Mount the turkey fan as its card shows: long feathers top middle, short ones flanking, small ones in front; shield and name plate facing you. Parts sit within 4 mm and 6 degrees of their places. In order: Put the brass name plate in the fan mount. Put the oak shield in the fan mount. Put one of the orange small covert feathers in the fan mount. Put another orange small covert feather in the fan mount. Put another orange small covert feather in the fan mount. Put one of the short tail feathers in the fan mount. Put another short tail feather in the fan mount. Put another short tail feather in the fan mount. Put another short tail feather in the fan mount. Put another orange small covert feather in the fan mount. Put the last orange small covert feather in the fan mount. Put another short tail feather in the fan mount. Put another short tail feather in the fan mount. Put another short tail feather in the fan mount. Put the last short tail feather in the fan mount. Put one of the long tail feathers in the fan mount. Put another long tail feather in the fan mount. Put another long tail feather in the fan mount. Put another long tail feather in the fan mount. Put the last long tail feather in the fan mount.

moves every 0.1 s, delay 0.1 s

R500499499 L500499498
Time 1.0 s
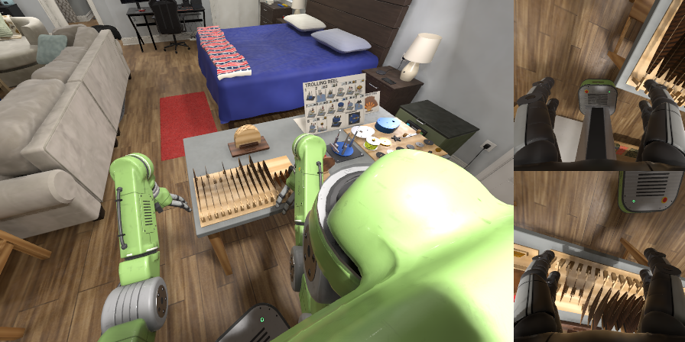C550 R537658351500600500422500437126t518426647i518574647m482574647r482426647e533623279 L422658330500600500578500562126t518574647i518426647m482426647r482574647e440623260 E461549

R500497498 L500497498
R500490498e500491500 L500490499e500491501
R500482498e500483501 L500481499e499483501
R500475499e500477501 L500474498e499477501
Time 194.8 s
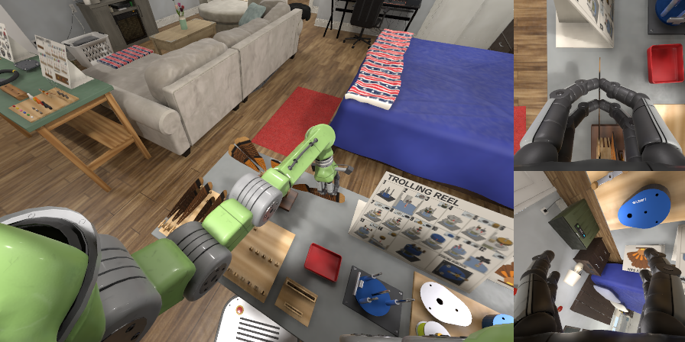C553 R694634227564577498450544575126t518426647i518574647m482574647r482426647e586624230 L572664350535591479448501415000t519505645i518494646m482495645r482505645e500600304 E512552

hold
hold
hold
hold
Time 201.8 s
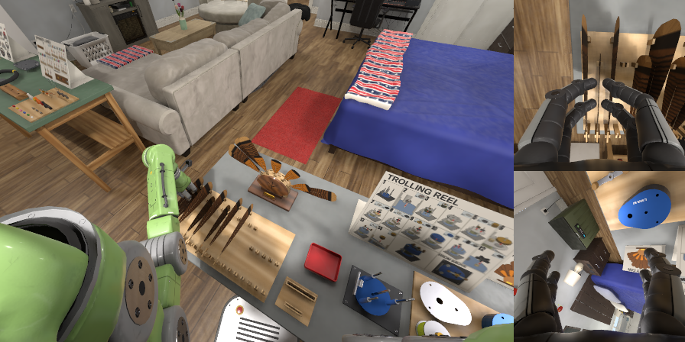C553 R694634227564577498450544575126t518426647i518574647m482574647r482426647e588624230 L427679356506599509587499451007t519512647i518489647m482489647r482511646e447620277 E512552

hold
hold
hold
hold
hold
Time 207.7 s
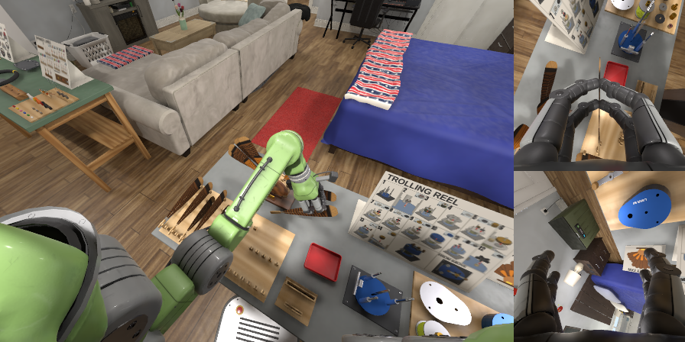C553 R694634227564577498450544575126t518426647i518574647m482574647r482426647e587624230 L551639320548586482473495404000t519505645i518494646m482495645r482505645e474610275 E512552

L540495489501513494500
L533496491501510495500
L527497493501508496500
L520497494501506497500
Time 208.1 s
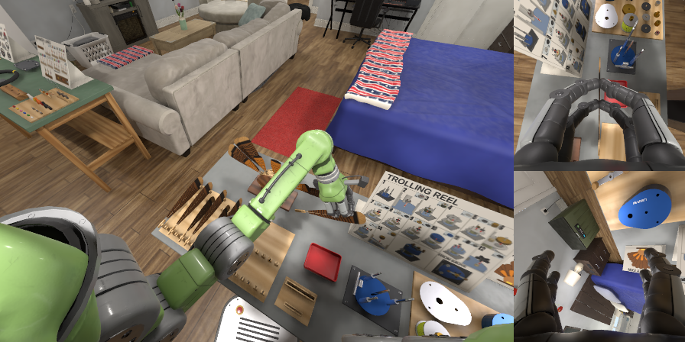C553 R694634227564577498450544575126t518426647i518574647m482574647r482426647e587625230 L568637315550582473456498410000t519505645i518494646m482495645r482505645e484608280 E512552

L513498496501504497500
L506499497t499470479i500544463r500459467
L501499498500501499500
L499499499
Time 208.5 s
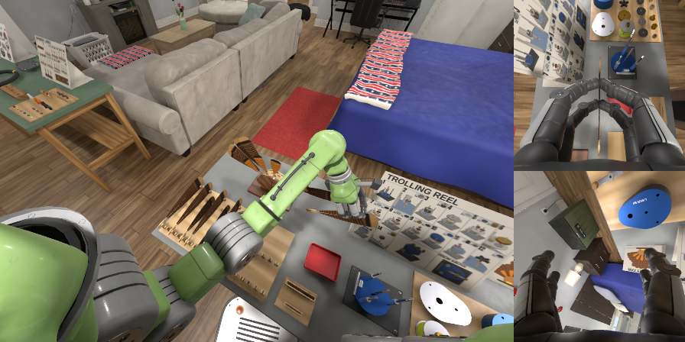C553 R694634227564577498450544575126t518426647i518574647m482574647r482426647e587625230 L575636314551581471450500414000t519505645i518494646m482495645r482505645e488607282 E512552

hold
L499499501
L504496508
L510494518501501499500
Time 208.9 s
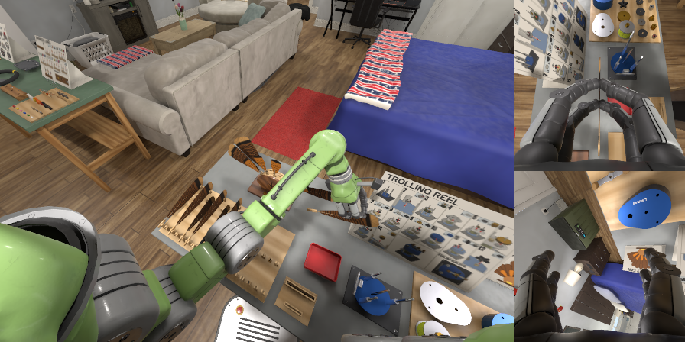C553 R694634227564577498450544575126t518426647i518574647m482574647r482426647e587625230 L575636314551581470449500414000t518505645i518494646m482495645r482505645e488607282 E512552

L516491529502503498500
L518491537502503498500
L514493541502503498500
L506498541502502499500
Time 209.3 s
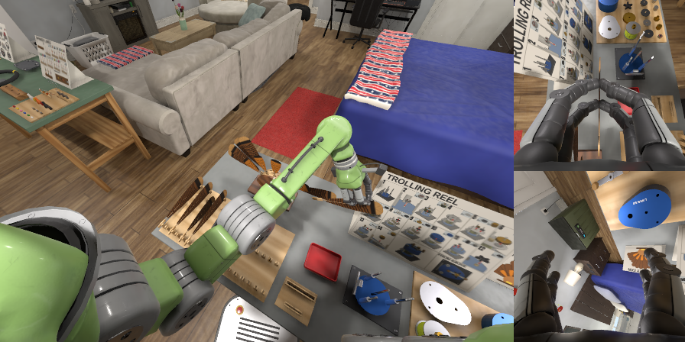C553 R694634227564577498450544575126t518426647i518574647m482574647r482426647e587625230 L582633325551581469446502416000t518505645i518494646m482495645r482505645e496600292 E512552

L493505538
L483510533
L476515525501498500500
L474518517500497500500
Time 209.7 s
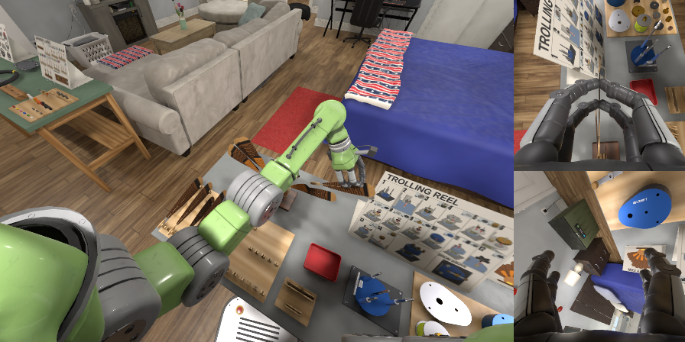C553 R694634227564577498450544575126t518426647i518574647m482574647r482426647e586625230 L580636341550581469444503417000t518505645i518494646m482495645r482505645e498594302 E512552

L476519511499497501500
L481518507
L486518504500498501500
L490517502500498500500t500470479i500544462
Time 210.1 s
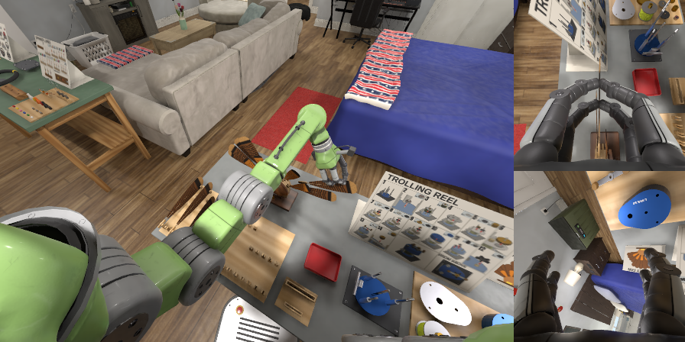C553 R694634227564577498450544575126t518426647i518574647m482574647r482426647e587624230 L572644348551581470447502415000t518505645i518494646m482495645r482505645e494598304 E512552

L491513502
L491510502
L491508502
L492506502
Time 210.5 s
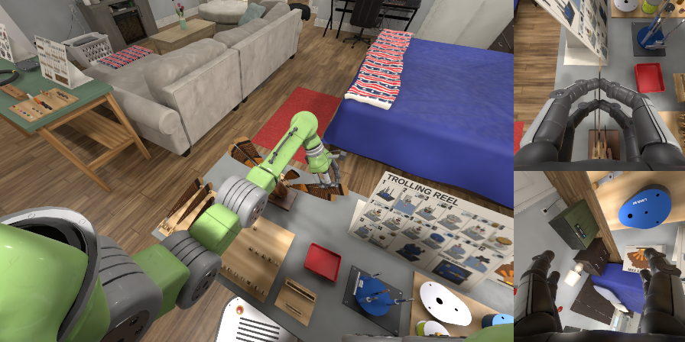C553 R694634227564577498450544575126t518426647i518574647m482574647r482426647e587624230 L568650349551581471449502414000t518505645i518494646m482495645r482505645e491602304 E512552

L493503503
L493501503
hold
hold
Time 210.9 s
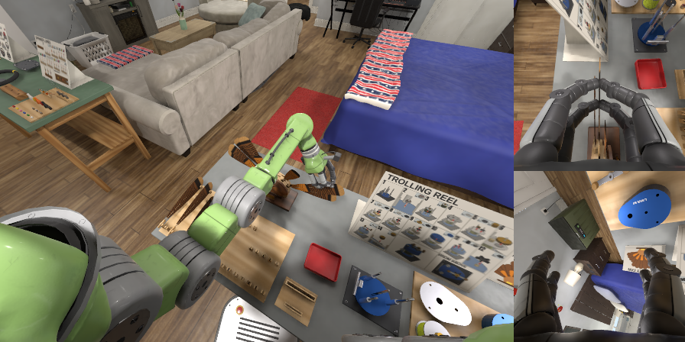C553 R694634227564577498450544575126t518426647i518574647m482574647r482426647e587625230 L565652350551581471449502414000t518505645i518494646m482495645r482505645e490603304 E512552

hold
hold
hold
L498499499
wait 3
L498500499499500500500
L497500499
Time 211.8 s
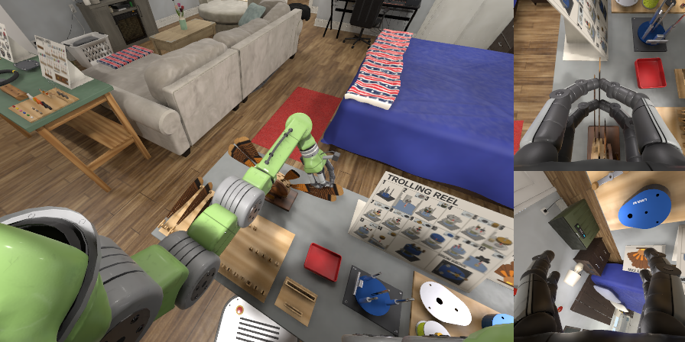C553 R694634227564577498450544575126t518426647i518574647m482574647r482426647e587625230 L565652350551581471449501414000t518505645i518494646m482495645r482505645e490603304 E512552

L496501500
L495502501
L494503502
L493503502
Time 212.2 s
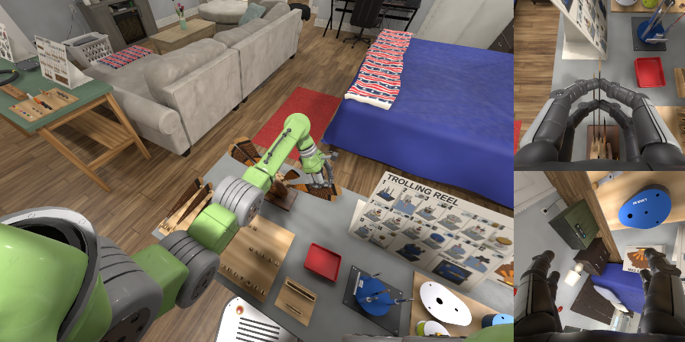C553 R694634227564577498450544575126t518426647i518574647m482574647r482426647e587625230 L564653351551581470449501414000t518505645i518494646m482495645r482505645e489603305 E512552

L494502501
hold
hold
hold
L495501501
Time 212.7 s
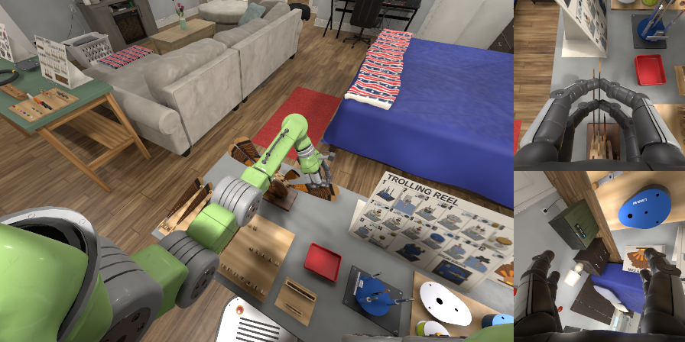C553 R694634227564577498450544575126t518426647i518574647m482574647r482426647e587625230 L562654352551581470449501414000t518505645i518494646m482494645r482505645e488603305 E512552

L492503503
L490505504
L491505504
L492504503
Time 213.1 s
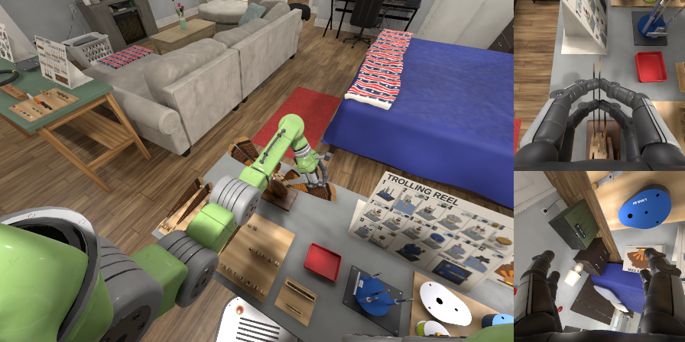C553 R694634227564577498450544575126t518426647i518574647m482574647r482426647e587625230 L559656353551581470449501414000t518505645i518494646m482494645r482505645e487604306 E512552

L494502502i500544461m500543463r500459468
L496501500
hold
L496501500
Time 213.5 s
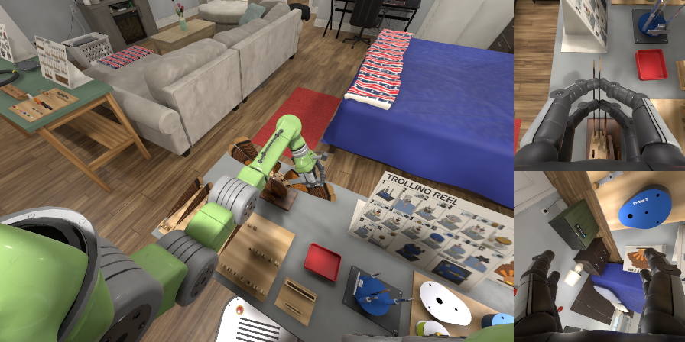C553 R694634227564577498450544575126t518426647i518574647m482574647r482426647e587625230 L558656354551580470449501414000t519505645i518494646m482495645r482505645e486604307 E512552

hold
Lt500477486i500537473m500535475r500467478
L498500499t500492496i500514493m500514493r500487494
L499500498t500501500i500500501m500500501r500500501
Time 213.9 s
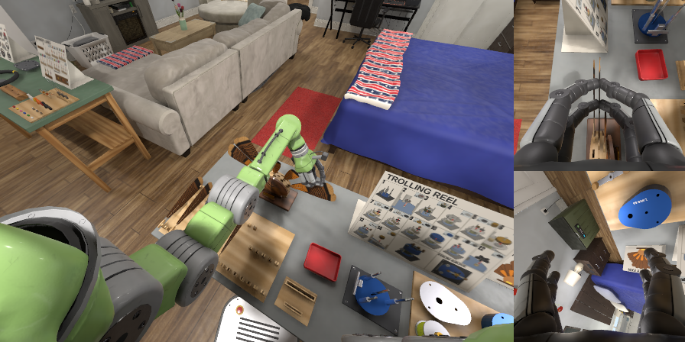C553 R694634227564577498450544575126t518426647i518574647m482574647r482426647e586625230 L558656355551580470449501414000t519505645i518494646m482494646r482506645e486604307 E512552

L499499499t500501500i500499500m500499500r500501500
L498497500t500501499i500499499m500499499r500501499
L495492501t500501499i500499499m500499499r500501499
L492486502t500503499i500497499m500497499r500503499
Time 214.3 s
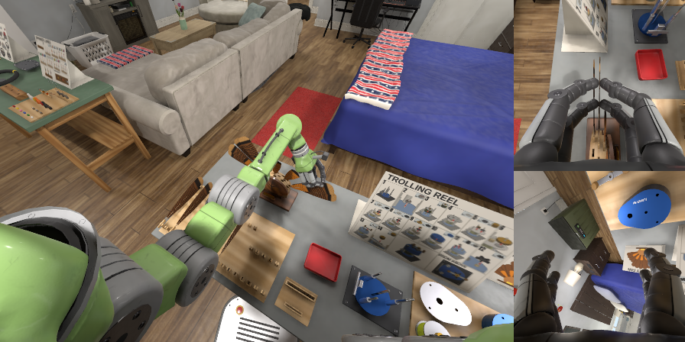C553 R694634227564577498450544575126t518426647i518574647m482574647r482426647e587624230 L558656354551581470449500414000t519508646i518491646m482492646r482508646e487604306 E512552

L487480502500499500500t500503500i500497500m500497500
L483478501500498501500m500497500r500502500
L479480495499495502500t500502501i500498501m500497501r500502501e489502491
L474483490499491503500t500502501i500498501r500502501
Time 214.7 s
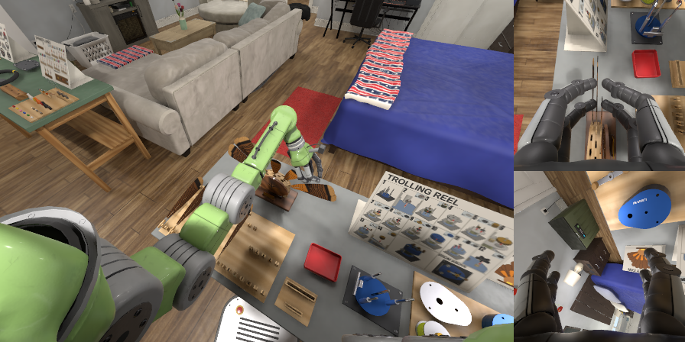C553 R694634227564577498450544575126t518426647i518574647m482574647r482426647e587624230 L553648355551581472451500413006t519511645i518489646m482489646r482511645e484602306 E512552

L469486486499488505500t500502501r500502501
L465489485498486506500
L460497488497484506500m500499500
L457503492497483507500t500501500
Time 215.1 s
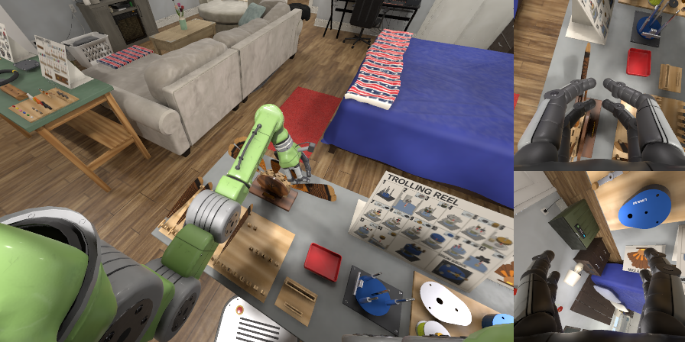C553 R694634227564577498450544575126t518426647i518574647m482574647r482426647e587624230 L539642350550584480469496405009t519513646i518487647m482487646r482513646e476604296 E512552

L455508494497482507500
L455510496498482507500
L455512497498483507500
L454513497497483508500
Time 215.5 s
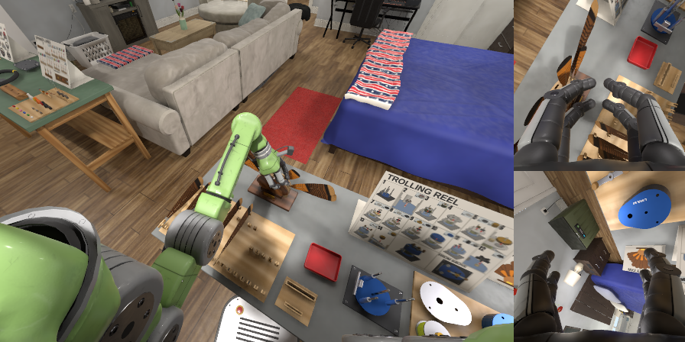C553 R694634227564577498450544575126t518426647i518574647m482574647r482426647e587624230 L521646349546588491495492400010t519513646i518487647m482487646r482513646e467607285 E512552

L454514497497482508500
L454513497498482507500
L454513497498482507500
L455514497497482507500
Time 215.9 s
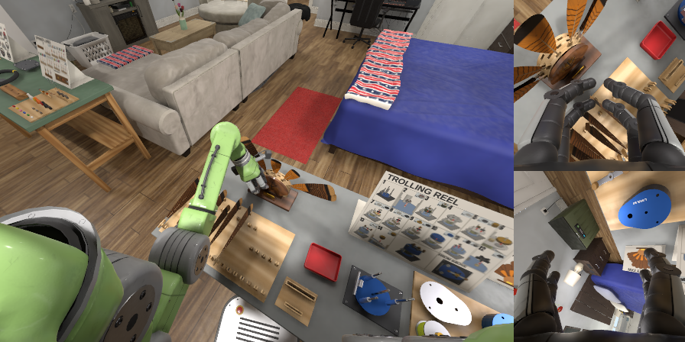C553 R694634227564577498450544575126t518426647i518574647m482574647r482426647e587624230 L502652348538592499522489403010t519513646i518487647m482487646r482513646e461609276 E512552

L455514498497482507500
L455514498498482507500
L454514498498482508500
L454514498498482508500t500498500i500501500m500502500r500499500
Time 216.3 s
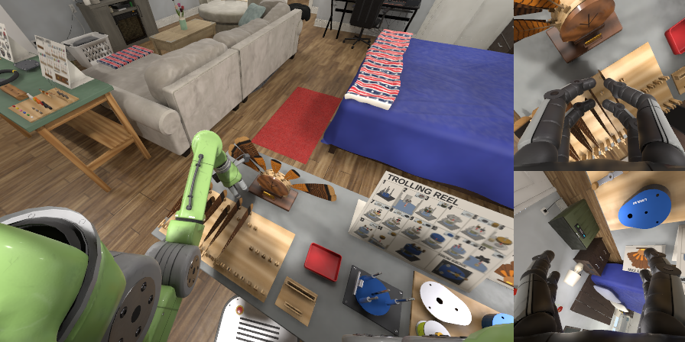C553 R694634227564577498450544575126t518426647i518574647m482574647r482426647e587624230 L483658348529596504548489413010t519513646i518487647m482487646r482513646e457611270 E512552

L455514498498482507500t500496499i500507498m500506498r500495498
L455514498498482507500t500499500i500501500m500502500r500499500
L457515497498483507500t500496499i500507497m500507498r500494498
L460514497499483507500t500501501i500498501m500498501r500502501
